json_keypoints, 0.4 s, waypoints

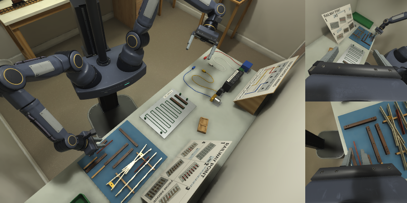R 440 -226 78, -2 57 -82, 100 5 0, 27. L 378 377 407, 47 -71 -52, -74 -64 20, 110. Base. Camera 842 -231 1015, -44 34 -83, 52 85 7
{"right": {"points": [442.7, -294.7, 176.9, 416.3, -227.3, 78.3, 463.2, -225.1, 78.5]}, "left": {"points": [322.4, 462.6, 469.5, 330.0, 335.6, 420.3, 426.8, 418.2, 393.7]}, "base": [0.0, 0.0, 0.000]}

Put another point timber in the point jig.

{"right": {"points": [464.2, -383.6, 172.6, 422.8, -324.8, 73.7, 467.8, -312.0, 73.6]}, "left": {"points": [322.4, 462.4, 469.4, 330.1, 335.3, 420.2, 426.9, 417.9, 393.7]}, "base": [-0.2, 0.1, 0.000]}
